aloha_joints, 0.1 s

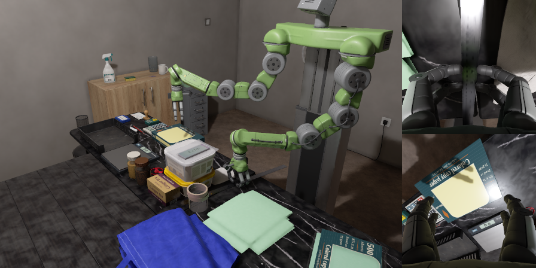R joints 57 24 50 37 122 145 6, 374 -650 198, 0 0 -100, 52 86 0, 126, tips 18 -74 147, 18 74 147, -18 74 147, -18 -74 147. L joints -43 2 37 55 142 116 -95, 410 -107 -2, 0 0 -100, -16 -99 0, 22, tips 18 20 131, 18 -18 131, -18 -18 131, -18 20 131. Torso joints 672. Camera 1355 753 867, -58 -70 -43, -77 64 -1
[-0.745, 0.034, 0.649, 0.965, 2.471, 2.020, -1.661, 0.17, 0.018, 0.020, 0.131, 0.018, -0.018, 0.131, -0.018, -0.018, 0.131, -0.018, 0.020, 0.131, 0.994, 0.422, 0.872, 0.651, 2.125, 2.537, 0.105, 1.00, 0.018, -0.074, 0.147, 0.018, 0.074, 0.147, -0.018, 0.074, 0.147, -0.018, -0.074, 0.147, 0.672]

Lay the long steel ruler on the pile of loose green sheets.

[-0.745, 0.020, 0.677, 0.976, 2.451, 2.055, -1.681, 0.06, 0.018, 0.017, 0.129, 0.018, -0.012, 0.129, -0.018, -0.014, 0.129, -0.018, 0.014, 0.129, 0.995, 0.420, 0.874, 0.652, 2.124, 2.538, 0.103, 1.00, 0.018, -0.074, 0.147, 0.018, 0.074, 0.147, -0.018, 0.074, 0.147, -0.018, -0.074, 0.147, 0.672]
